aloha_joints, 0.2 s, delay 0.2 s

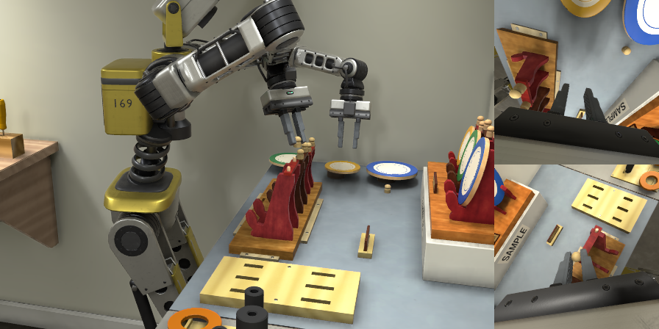R joints 123 17 -109 122 -79 97 158, 345 -118 245, 27 -47 -84, -87 -49 0, 16. L joints 92 42 -96 84 -72 77 -62, 498 166 153, -6 -30 -95, 98 -21 0, 29. Torso joints 437. Base. Camera 296 -1525 640, -5 95 -31, 100 5 0
[1.600, 0.730, -1.676, 1.469, -1.264, 1.335, -1.086, 0.27, 2.154, 0.289, -1.907, 2.133, -1.372, 1.699, 2.751, 0.15, 0.437, 0.000, 0.000, 0.000]

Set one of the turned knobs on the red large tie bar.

[1.600, 0.730, -1.676, 1.469, -1.264, 1.335, -1.086, 0.27, 2.150, 0.284, -1.910, 2.148, -1.366, 1.696, 2.783, 0.00, 0.437, 0.000, 0.000, 0.000]
